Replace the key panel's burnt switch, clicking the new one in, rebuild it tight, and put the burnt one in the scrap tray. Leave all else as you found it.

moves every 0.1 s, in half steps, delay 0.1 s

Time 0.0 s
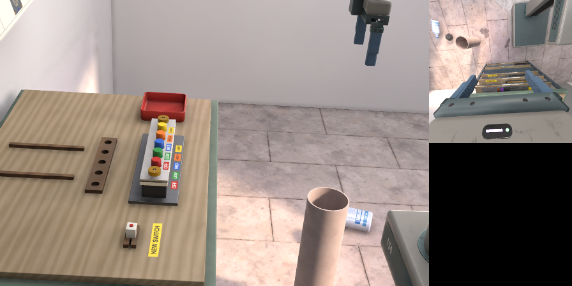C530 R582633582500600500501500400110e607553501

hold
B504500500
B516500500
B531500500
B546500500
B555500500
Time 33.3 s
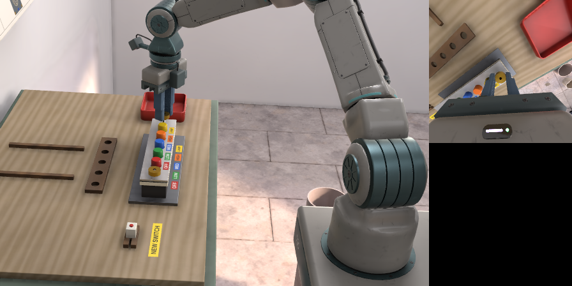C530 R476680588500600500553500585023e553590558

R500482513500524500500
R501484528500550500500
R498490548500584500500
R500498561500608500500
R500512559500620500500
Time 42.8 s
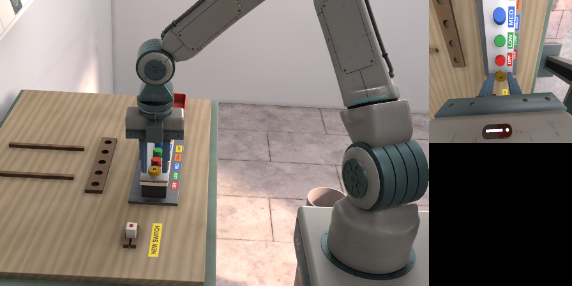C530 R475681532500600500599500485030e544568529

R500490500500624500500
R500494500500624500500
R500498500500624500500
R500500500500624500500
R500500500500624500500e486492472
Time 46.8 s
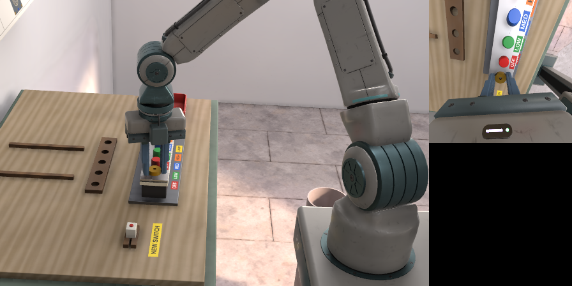C530 R475683532500600500588500547025e547572537

R500496500500384500500
R502496501500426500500
R502496501500470500500
hold
hold
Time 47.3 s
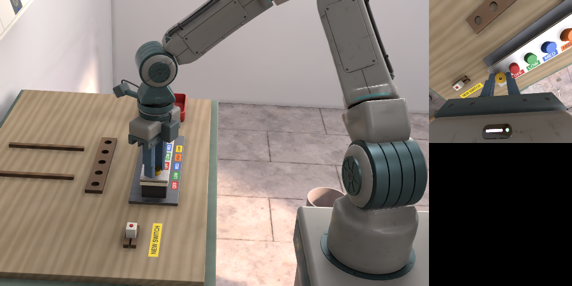C530 R475683532500600500550500587025e549577544

R503498499500550500510
R503498499500598500505
R501496498498624499500
R500494500498626499500e486472455
R500492500500624500500
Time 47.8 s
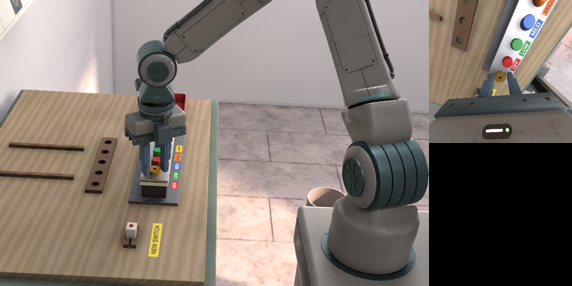C530 R475682532500600500596500528030e546571535

R500492500500624500500
R499490497500624500500
R500492500500624500500
R500494500500624500500e487486464
R500496500501624498500
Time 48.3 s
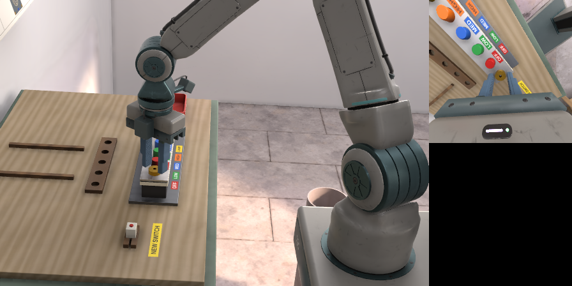C530 R475680532500600500568500427030e543565523

R500498500500624500500
R500500500500624500500
R501500498500624500500
R500500500500622500500
R500500500500622500500
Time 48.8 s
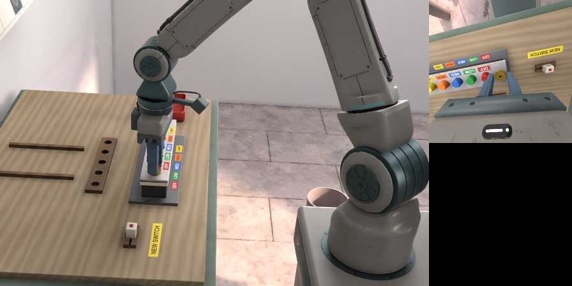C530 R475680532500600500466500406030e539563514

R502502501500624500500e488498479
R500504500500624500500
R500508500500624500500
R498508499500624500500
R500508500500624500500
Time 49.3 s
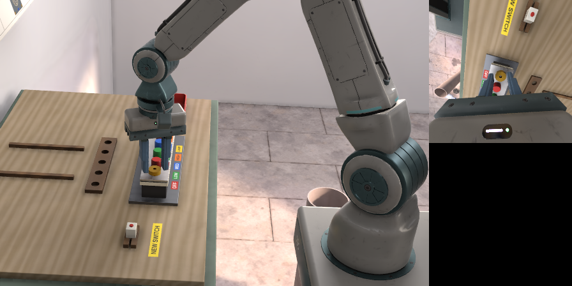C530 R475681532500600500401500487030e534562508

R500508500500624500500
R500508500500624500500
R500504500500624500500e486500478
R500502500500608500470
R502500501500526500500
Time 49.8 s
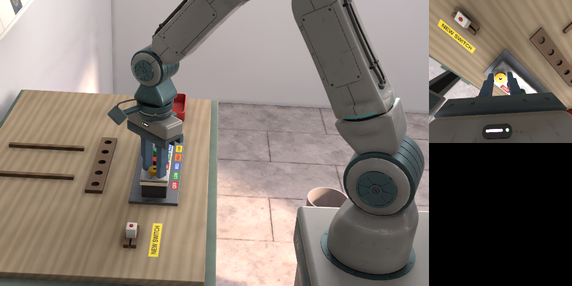C530 R475683532500600499441501580027e530563502

R500500500502436501500
R501500498500386500500
R500500500500376500500
R500500500500376500500e519502532
R500500500500376500500
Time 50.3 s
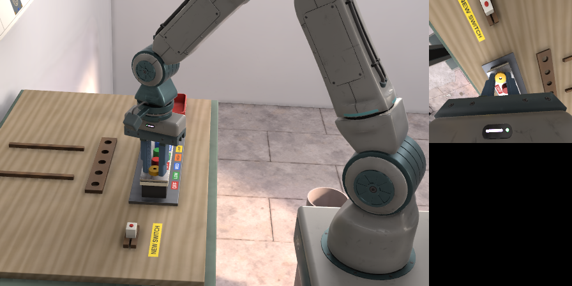C530 R475683532500600500401500510023e533563507

R500500500500376500500
R500500500500376500500
R500500500500376500500
R500500500500376500500
R500500500500376500500e515506537
